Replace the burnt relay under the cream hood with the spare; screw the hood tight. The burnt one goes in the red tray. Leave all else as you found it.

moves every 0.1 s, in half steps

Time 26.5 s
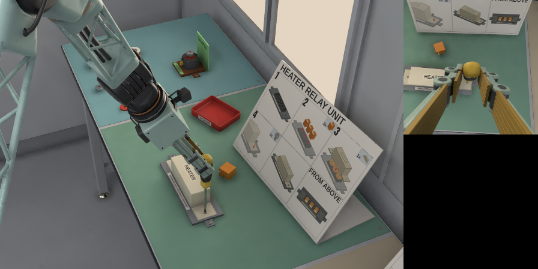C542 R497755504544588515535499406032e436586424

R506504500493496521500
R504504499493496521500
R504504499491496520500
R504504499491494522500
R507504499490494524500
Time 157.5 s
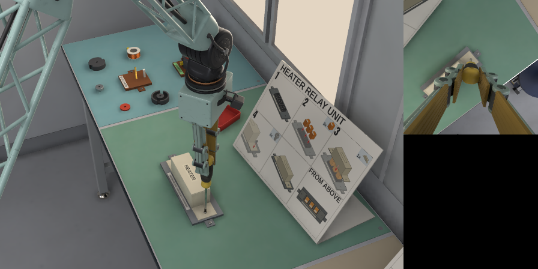C542 R500754505500600500450500413031e449583442

R500502500500580500500
R500502497500580500500
R500502497501580501500
R499502499500580500500
R500502500500580500500
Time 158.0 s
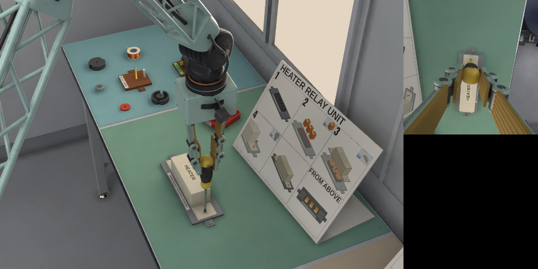C542 R500754504500600500404500473031e449583442

R499502501500580500500
R499502499500578500500
R499502499501568499500
R500502500501556499500
R500502500500532500500
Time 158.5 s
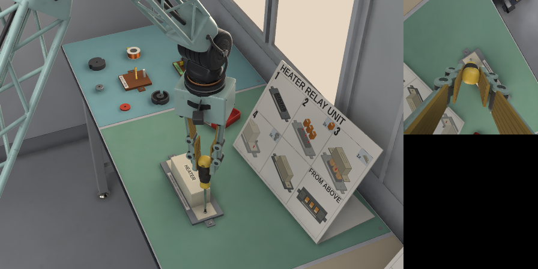C542 R499754504500600500407500536031e449583442

hold
hold
R500496500
R501492501
R501488501
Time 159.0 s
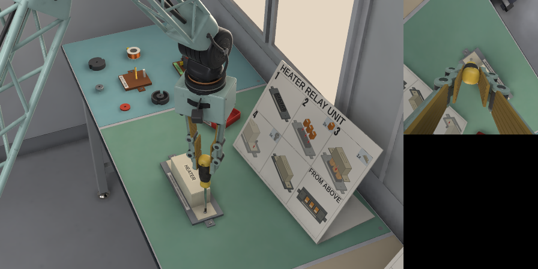C542 R500753504500600500407500537031e449583442

R500492500500496500500
R500496500500472500500
R503498500500446500500
R503500500500430500500
R500500500500424500500
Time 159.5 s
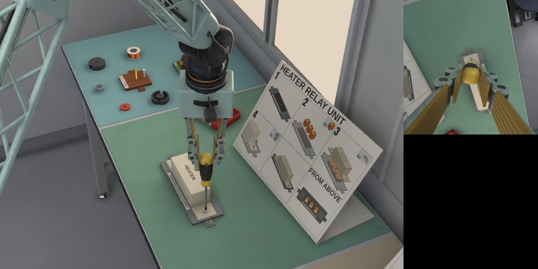C542 R500753504500600500400500495031e448582441

R500500500500422500500
R501498501500420500500
R501500501500422500500
R501500501500422500500
R501500501500420500500
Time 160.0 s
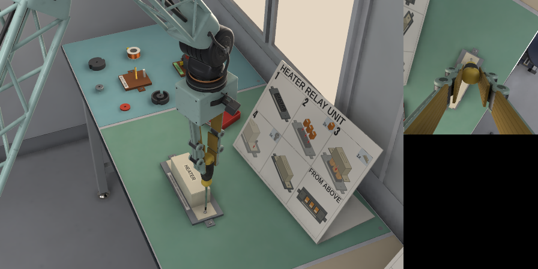C542 R500753505500600500432500427031e449582441

R501500501499420499500
R500500503499422499500
R499498501500420500500
R499498501500420500500
R501500501500420500500
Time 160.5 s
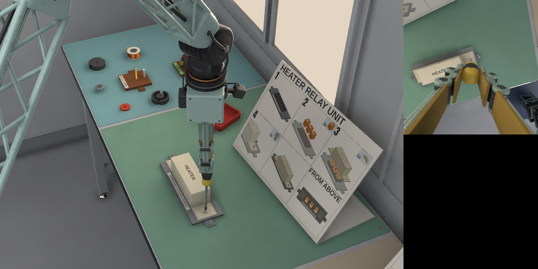C542 R500752505501600500503500400031e448582441

R500500503500422500500
R499500501499420501500
R497498500500420500500
R499500501500422500500
R499500501500422500500
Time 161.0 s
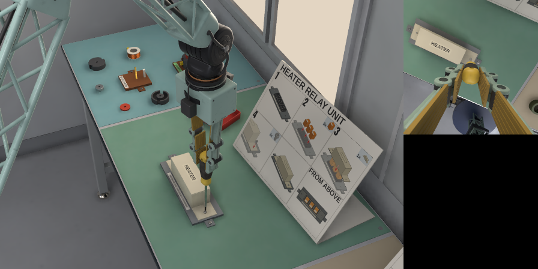C542 R500753505500600500572500430031e448583442

R499500501500420500500
R499498499500420500500
R500498500500420500500
R500500500500420500500
R497500500499420499500
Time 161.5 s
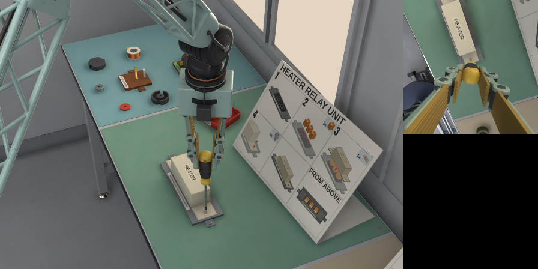C542 R499753505500600500600500501031e448583442

R499500499500420500500
R499500499500422500500
R500500497500422500500
R499498499500420500500
R499500499500420500500
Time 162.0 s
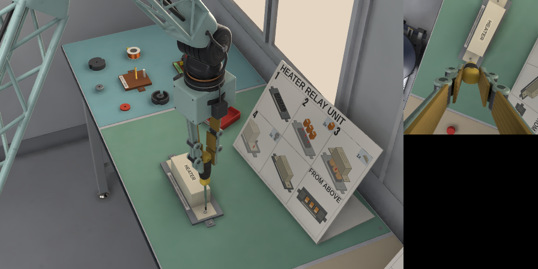C542 R499752505500600500571500571031e448582442

R499502499500424500500
R499502499500430500500
R500500497500446500500
R500500500500474500500
hold
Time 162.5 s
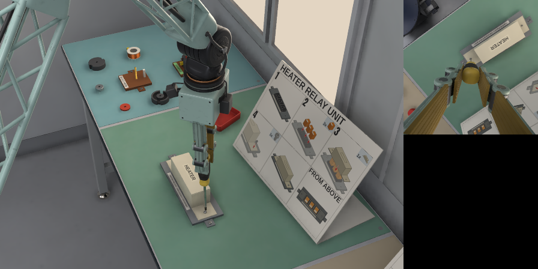C542 R499753505500600500531500595031e448582441

R500500500
R500500500500500500500
hold
R499500499
R497502497
R499504499
R500506500
